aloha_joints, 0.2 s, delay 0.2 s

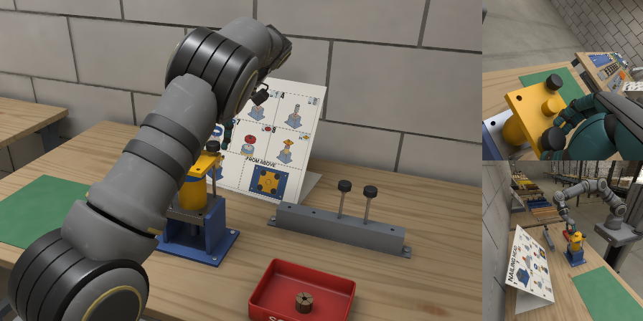R joints 19 45 31 64 15 83 -104, 526 84 224, 1 0 -100, -28 96 -1, 31, tips 13 17 105, 20 61 105, 5 61 106. Torso joints 568. Base. Camera -177 -264 605, 82 33 -47, 38 -93 0
[0.336, 0.782, 0.542, 1.119, 0.258, 1.448, -1.816, 0.39, 0.013, 0.017, 0.105, 0.020, 0.061, 0.105, 0.005, 0.061, 0.106, 0.568, 0.000, 0.000, 0.000]

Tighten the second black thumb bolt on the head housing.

[0.132, 1.080, 0.557, 0.587, 0.041, 1.941, -2.165, 0.39, 0.013, 0.017, 0.105, 0.020, 0.061, 0.105, 0.005, 0.061, 0.106, 0.568, 0.000, 0.000, 0.000]
